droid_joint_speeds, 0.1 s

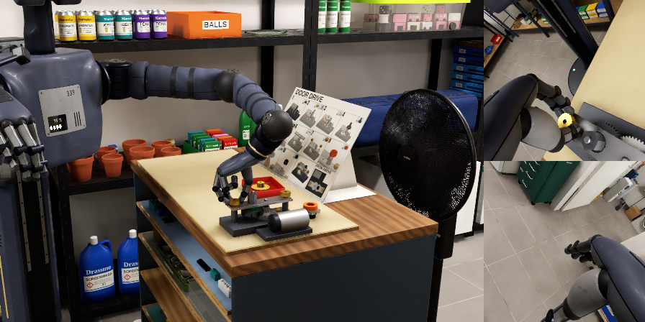R joints 3 113 14 121 96 -62 39, 454 -352 307, 0 0 -100, 100 0 0, 96, tips 15 -12 123, 21 106 124, 4 106 125, -13 107 122, -28 104 102. L joints 88 33 -97 71 124 -99 -117, 511 184 94, 0 0 -100, 91 42 0, 14, tips 21 -31 124, 24 -59 124, 6 -63 125, -10 -42 57, -22 -42 51. Torso joints 665. Base. Camera 1282 -883 590, -55 78 -29, 82 57 0

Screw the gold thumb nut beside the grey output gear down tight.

[0.00, 0.00, 0.00, 0.00, 0.00, 0.00, 0.00, 0.00, 0.000, 0.000, 0.000, 0.000, 0.000, 0.000, 0.000, 0.000, 0.000, 0.000, 0.000, 0.000, 0.000, 0.000, 0.000, 0.01, -0.03, 0.00, -0.04, 0.01, -0.10, -0.05, 1.00, 0.000, 0.000, 0.000, 0.000, 0.000, 0.000, 0.000, 0.000, 0.000, 0.000, 0.000, 0.000, 0.000, 0.000, 0.000, 0.000, 0.000, 0.000, 0.00]
